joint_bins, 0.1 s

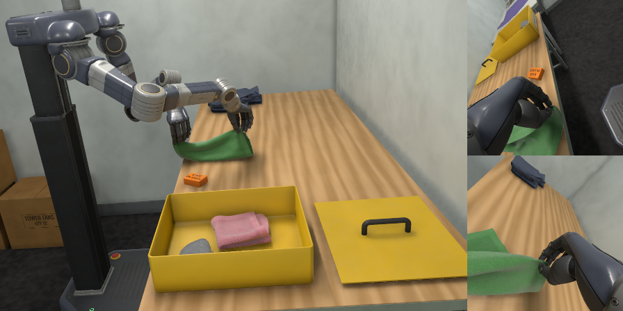R joints 26 68 -89 67 97 -44 -41, 568 3 111, 5 13 -99, 34 93 14, 1, tips 17 43 122, 22 59 125, 4 58 125, -13 53 122, -28 55 109. L joints 29 15 -65 112 33 -88 -29, 332 -23 99, -1 4 -100, -25 97 4, 0, tips 16 -44 122, 22 -59 126, 4 -56 124, -12 -53 121, -27 -56 109. Torso joints 627. Base. Camera 609 -1552 639, -4 93 -38, 100 1 -8

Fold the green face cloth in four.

132 126 127 129 132 130 121 0 128 128 128 128 128 128 128 128 128 128 128 128 128 128 128 120 133 128 124 128 130 135 0 128 128 128 128 128 128 128 128 128 128 128 128 128 128 128 128 128 128 128
